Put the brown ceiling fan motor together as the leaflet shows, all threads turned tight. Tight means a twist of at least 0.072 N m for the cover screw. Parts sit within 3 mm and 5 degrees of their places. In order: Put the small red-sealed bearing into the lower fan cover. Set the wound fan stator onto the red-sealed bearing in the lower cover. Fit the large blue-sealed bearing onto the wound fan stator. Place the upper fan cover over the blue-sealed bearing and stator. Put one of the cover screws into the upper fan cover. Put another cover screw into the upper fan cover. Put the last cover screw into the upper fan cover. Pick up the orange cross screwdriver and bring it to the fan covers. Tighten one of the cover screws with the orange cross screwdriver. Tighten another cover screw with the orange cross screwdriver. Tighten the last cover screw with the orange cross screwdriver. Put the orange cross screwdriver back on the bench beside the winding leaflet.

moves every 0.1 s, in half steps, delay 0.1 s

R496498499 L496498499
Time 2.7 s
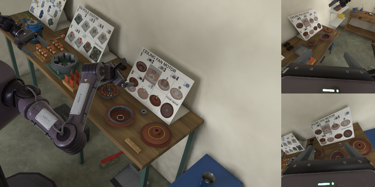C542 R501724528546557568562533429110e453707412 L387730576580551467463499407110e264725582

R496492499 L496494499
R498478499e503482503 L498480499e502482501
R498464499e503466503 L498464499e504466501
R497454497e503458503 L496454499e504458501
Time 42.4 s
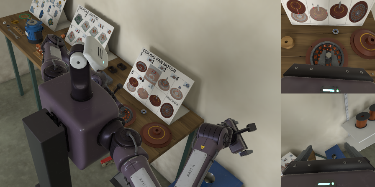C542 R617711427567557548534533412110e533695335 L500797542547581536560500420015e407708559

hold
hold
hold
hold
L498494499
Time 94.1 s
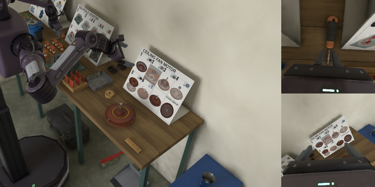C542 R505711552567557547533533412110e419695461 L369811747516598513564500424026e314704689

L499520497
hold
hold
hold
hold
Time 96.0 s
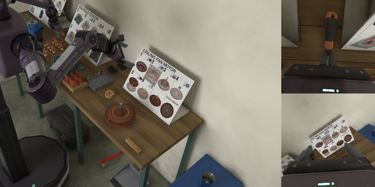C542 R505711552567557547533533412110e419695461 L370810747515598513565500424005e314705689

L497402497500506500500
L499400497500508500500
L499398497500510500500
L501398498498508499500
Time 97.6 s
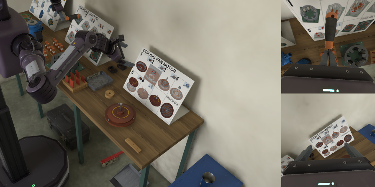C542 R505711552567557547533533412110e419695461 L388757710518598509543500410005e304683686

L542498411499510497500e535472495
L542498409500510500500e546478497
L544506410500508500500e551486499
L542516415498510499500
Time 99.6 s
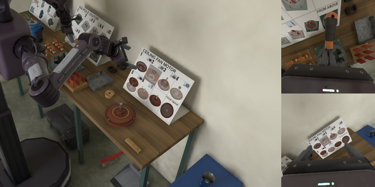C542 R510711546568557546533533412110e424694455 L412772667520598505527499404005e329682680

B500464499
B500459499
B500455499
B500452499
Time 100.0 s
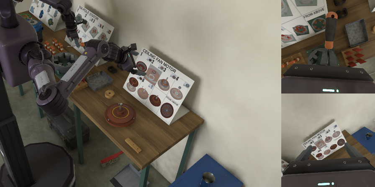C542 R520711534568557546533533411110e434694442 L423772655520598505527499404005e340682668

B500449499
B500446499
B500444499
B501441499
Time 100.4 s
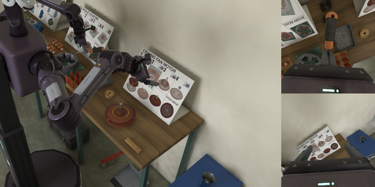C542 R536711516568557546532533411110e449694425 L438772638520598505527500404005e355682651

B501440499
B500439499
B500438499
B500438499
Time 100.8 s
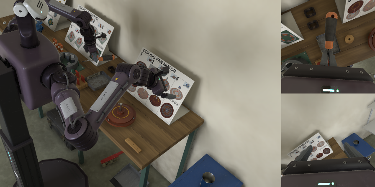C542 R554711496568557546532533411110e467694405 L456772617520598505527500404005e374682631

B500438499
B500439499
B500440499
B500441498
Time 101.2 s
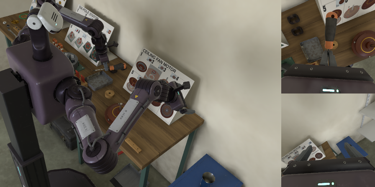C542 R572711474568557546532533411110e484694384 L475771596520598505526500404005e392682610

B500443499
B500445499
B500448499
B500451499
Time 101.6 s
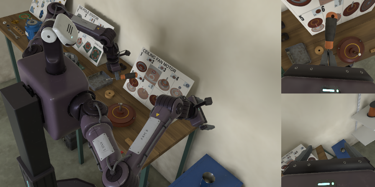C542 R588711454568557546532533411110e501694364 L492772576520598505526500403005e409682591

B500455499
B500458499
B500462499
B500467500
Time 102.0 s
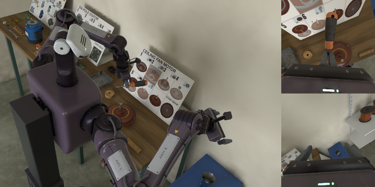C542 R602711438568557545531533411110e514694348 L506772560520598505526500403005e423682575

B500472500
B500476500
B500481499
B500486499
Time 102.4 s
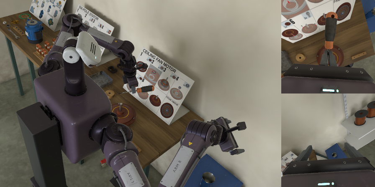C542 R610711427568557545531533411110e522694338 L514772550520598505526500403005e431682565

B500491500
hold
hold
hold
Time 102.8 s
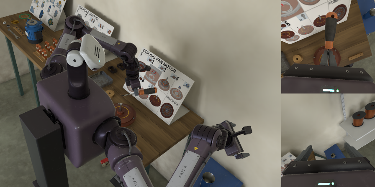C542 R613712424568557545531533411110e525694335 L517771547520598505526500403005e434682562

L503516486
L514536467
L522556450
L527568442
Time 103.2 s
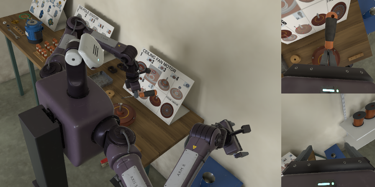C542 R612711425568557545531533411110e525694335 L518776544520598505526500403005e438684562

L526574437
L524574436
L524576438
L526574439e567540473
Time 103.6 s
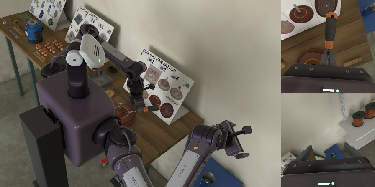C542 R613712424568557545531533411110e525694335 L525792530520598505526500403005e452692559

L524566445
L518554455
L509542474
L501532490
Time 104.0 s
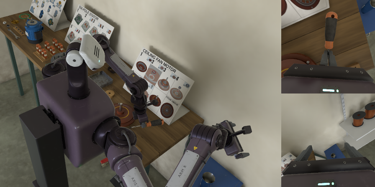C542 R613711424568557545531533411110e525695335 L530807518520598505526500403005e465701553

L497528497
L496524499
L498514499
hold
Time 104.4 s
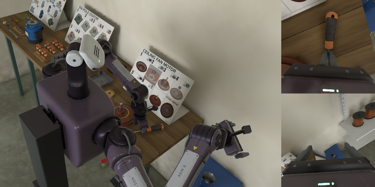C542 R613711424568557545531533411110e525695335 L531815517520598505526500403005e467706552

hold
hold
L497498501500500500540
L497498501500500500540
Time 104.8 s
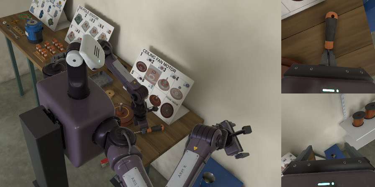C542 R613711424568557545531533411110e525695335 L531815517520598505526500403005e467706552

L496498499500500500540
L496498499501500498540
L497498501501500498532
L497498501
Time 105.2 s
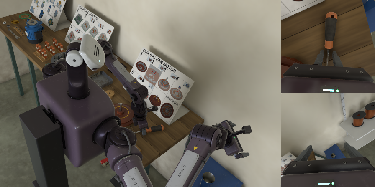C542 R613711424568557545531533411110e525695335 L531815517520598505526500403036e467706552

hold
hold
L500498500
L515496505499500504500
